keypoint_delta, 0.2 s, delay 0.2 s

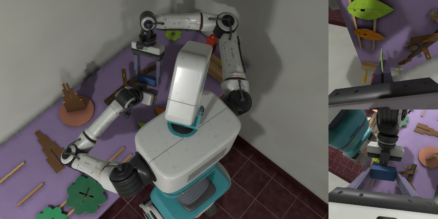R -50 1159 804, -1 92 -40, -88 18 43, 89. L -25 1268 804, 42 72 56, -88 18 43, 3. Base. Camera 1422, 1 87 49, 100 -2 0

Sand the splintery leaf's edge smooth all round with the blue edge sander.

R498510496491502505508499496 L500499500504500498496502502 B500500500
